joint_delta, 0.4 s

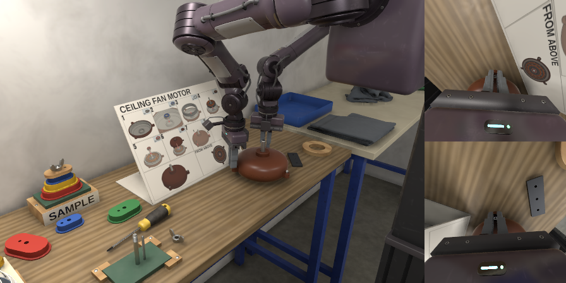R joints 75 30 -116 87 -55 -11 27, 444 -147 51, 0 0 -100, -87 -49 0, 8. L joints 76 10 -118 77 -57 -7 39, 441 32 52, 0 0 -100, 87 -50 0, 7. Torso joints 923. Base. Camera -215 796 577, 64 -65 -41, -71 -70 1

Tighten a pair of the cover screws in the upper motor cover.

R463518554499472470706515 L533474444500537540300515 T501 B500500500
